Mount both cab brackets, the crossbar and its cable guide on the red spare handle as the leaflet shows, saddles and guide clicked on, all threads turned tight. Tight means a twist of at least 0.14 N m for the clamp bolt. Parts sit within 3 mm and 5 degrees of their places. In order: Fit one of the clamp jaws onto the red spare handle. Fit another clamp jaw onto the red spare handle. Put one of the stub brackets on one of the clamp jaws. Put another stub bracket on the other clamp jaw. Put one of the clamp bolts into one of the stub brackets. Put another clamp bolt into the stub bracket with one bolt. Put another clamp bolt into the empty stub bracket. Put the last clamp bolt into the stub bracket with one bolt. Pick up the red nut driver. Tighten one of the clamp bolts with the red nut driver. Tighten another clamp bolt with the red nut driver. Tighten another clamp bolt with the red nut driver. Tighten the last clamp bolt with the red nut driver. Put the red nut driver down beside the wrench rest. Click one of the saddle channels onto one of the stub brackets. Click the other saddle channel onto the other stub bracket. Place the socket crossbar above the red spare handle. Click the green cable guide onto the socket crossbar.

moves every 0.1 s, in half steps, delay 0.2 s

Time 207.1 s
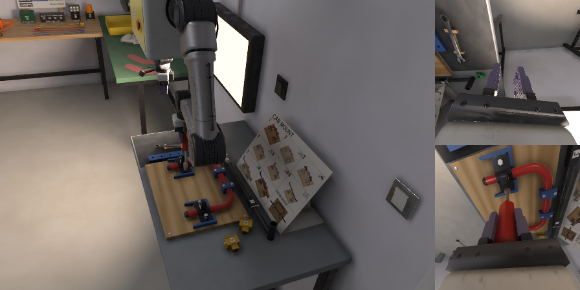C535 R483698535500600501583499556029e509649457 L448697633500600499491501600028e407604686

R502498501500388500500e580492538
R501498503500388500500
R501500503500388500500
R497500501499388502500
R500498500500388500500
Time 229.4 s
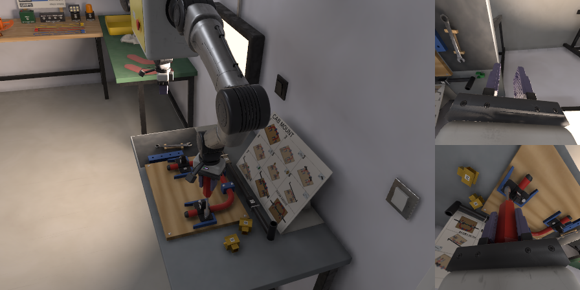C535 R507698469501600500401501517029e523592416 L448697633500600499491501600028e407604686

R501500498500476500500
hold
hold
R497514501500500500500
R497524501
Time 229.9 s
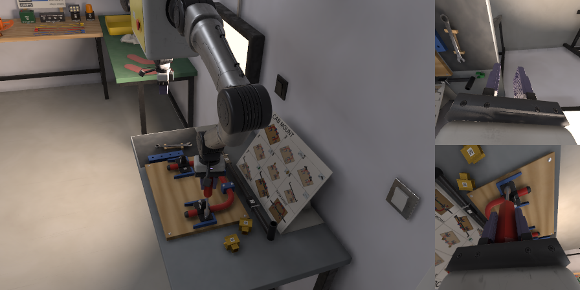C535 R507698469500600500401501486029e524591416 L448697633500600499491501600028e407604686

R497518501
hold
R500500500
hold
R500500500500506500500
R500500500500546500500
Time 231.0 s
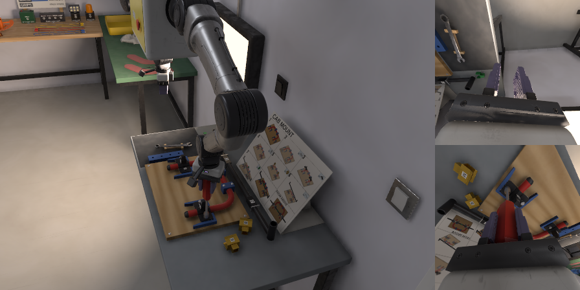C535 R507701469500600500419500559029e521594416 L448697633500600499491501600028e407604686

R501500498500614500500
R500500500498616499500
R500500500498616499500
R500500500498616499500
R501498498500614500500
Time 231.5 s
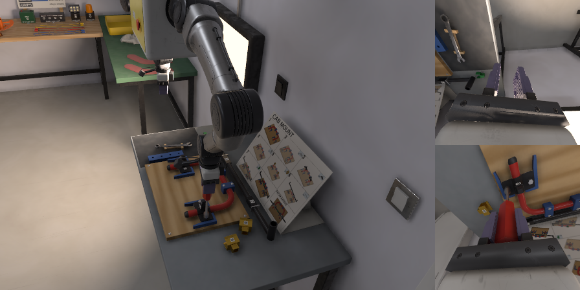C535 R507701469500600500502500600029e519595415 L448697633500600499491501600028e407604686

R498498499500614500500
R498500499500616500500
R500500500498616499500
R500500500499614502500
R500500500500614500500
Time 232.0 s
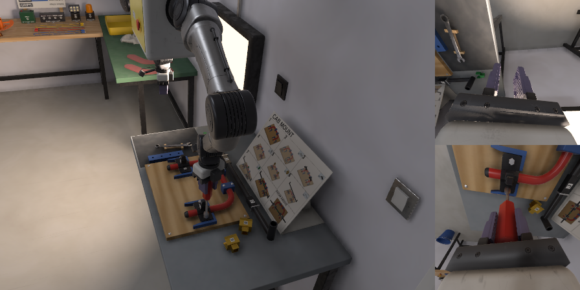C535 R507701469500600500593500536029e515595415 L448697633500600499491501600028e407604686

R500498500500616500500
R501498503500616500500
R501500503500614500500
R501498503500606500500
R502486501502568501500
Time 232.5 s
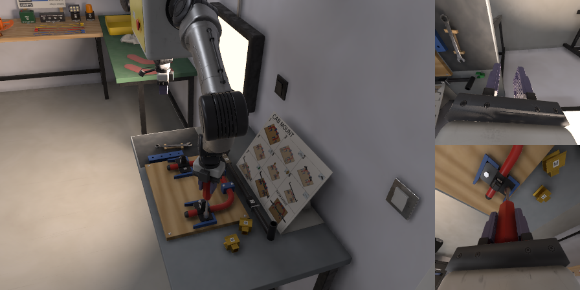C535 R507701469500600499583500444029e510596414 L448697633500600499491501600028e407604686

R502476501
R500482500503494499500
R498494499501474498500
R498500499500438500500
R502500501500406500500
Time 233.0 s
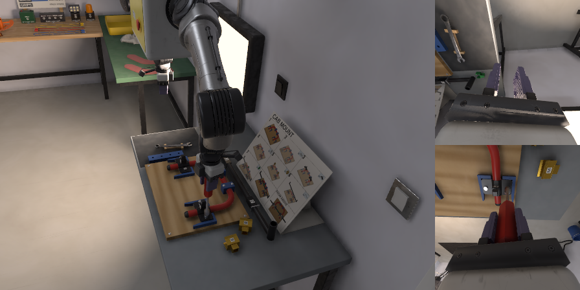C535 R507698469500600500561500421029e511593413 L448697633500600499491501600028e407604686

R501498498500392500500
R498498499500388500500
R500500500500388500500
R500500500500388500500
R501500498500388500500
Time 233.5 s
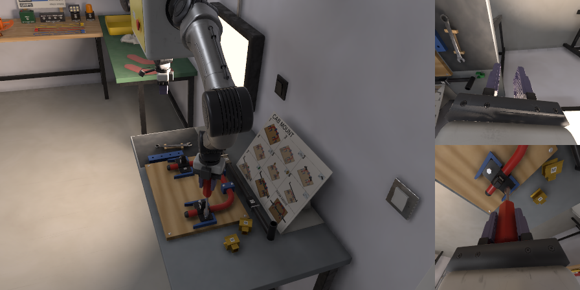C535 R507698469500600500600500495029e515592414 L448697633500600499491501600028e407604686

R501498498500386500500
R501498498500388500500
R500500500500388500500
R500500500501388498500
R500500500500388500500
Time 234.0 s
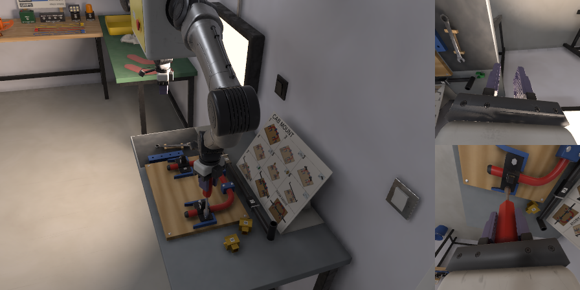C535 R507698469500600500555501584029e518592414 L448697633500600499491501600028e407604686

R500498500500388500500
R501500503500388500500
R499500502500388500500
R500500500500386500500
R500498500500386500500
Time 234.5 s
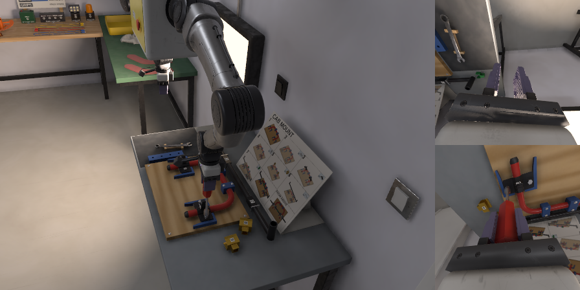C535 R507698469500600500446501584029e520592415 L448697633500600499491501600028e407604686

R500498500500388500500
R500500500500388500500
R500500500500394500500
R500498500500434500500
R500498500500476500500
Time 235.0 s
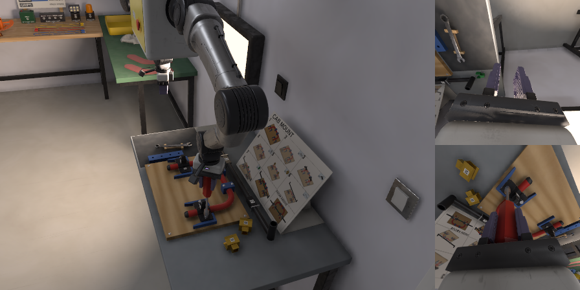C535 R507698469501600500400501496029e522592416 L448697633500600499491501600028e407604686

hold
hold
R498514499
R498524499
R497518501
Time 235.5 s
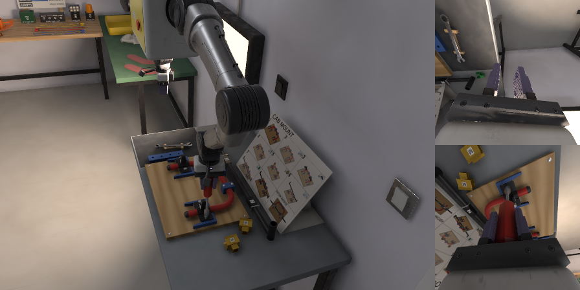C535 R507698469501600500401501486029e522593416 L448697633500600499491501600028e407604686

hold
hold
hold
R501500498499548502500
R501500498501594503500
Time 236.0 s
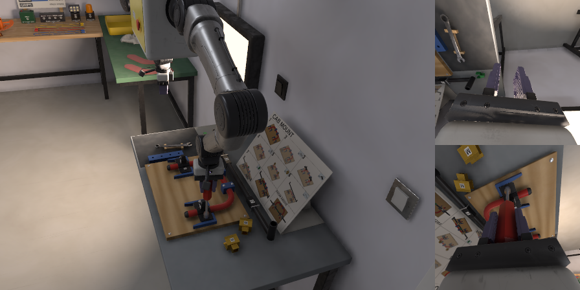C535 R507701469501600500401501486029e522595416 L448697633500600499491501600028e407604686

R501500498500614500500
R500500500500614500500
R500500500499616502500
R501498498499616502500
R500498500498614499500
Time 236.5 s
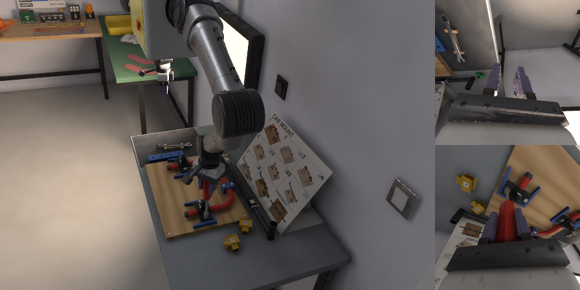C535 R507701469500600500433500575029e520594416 L448697633500600499491501600028e407604686

R500500500498614499500
R501500498500616500500
R501500498500616500500
R500500500498614499500
R498500499498614499500
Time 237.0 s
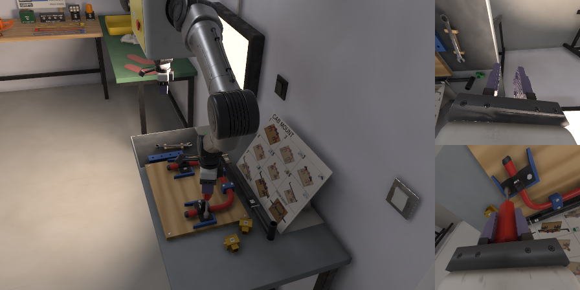C535 R507701469500600500534500594029e517595415 L448697633500600499491501600028e407604686

R498498499500614500500
R500498500499616502500
R500500500499616502500
R500500500500614500500
R500500500500614500500
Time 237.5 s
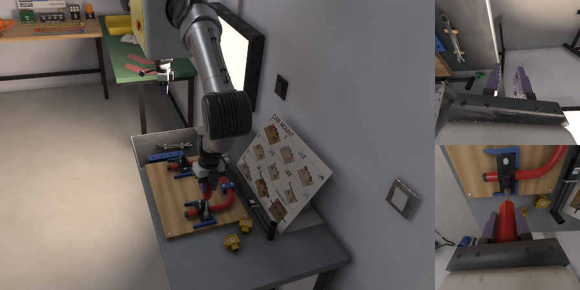C535 R507701469500600499597500526029e513595414 L448697633500600499491501600028e407604686

R501500503500616500500
R501500503500616500500
R502496501500608500500
R502486501500568500500
R502478501503522499500
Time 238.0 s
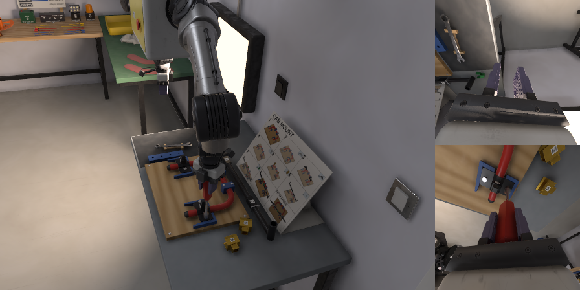C535 R507701469499600499569500428029e506596413 L448697633500600499491501600028e407604686

R502482501503492499500
R498492499500474500500
R499498502500440500500
R500500500500406500500
R501500498500390500500
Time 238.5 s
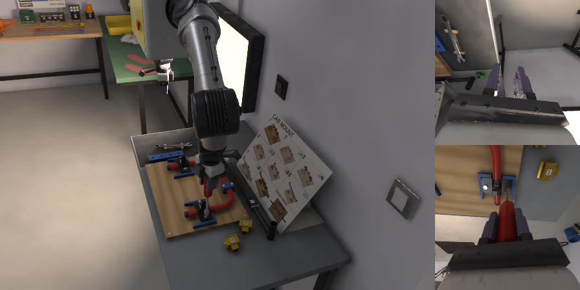C535 R507698469500600500565500424029e509593412 L448697633500600499491501600028e407604686

R499500497500388500500
R498500499500388500500
R500500500500388500500
R500498500500388500500
R501498498500388500500
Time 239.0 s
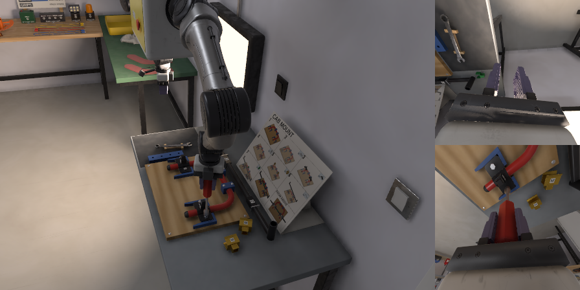C535 R507698469500600500599500515029e514593414 L448697633500600499491501600028e407604686

R501500498500388500500
R500500500500386500500
R500500500500386500500
R500498500500388500500
R500498500500388500500
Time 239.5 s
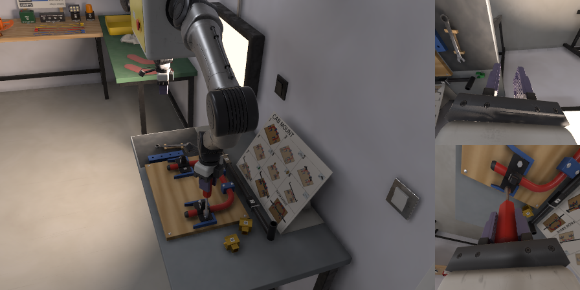C535 R507698469500600499536501593029e518592414 L448697633500600499491501600028e407604686

R499500502502388501500
R499500502502388501500
R500500500500386500500
R500498500500386500500
R500500500500388500500
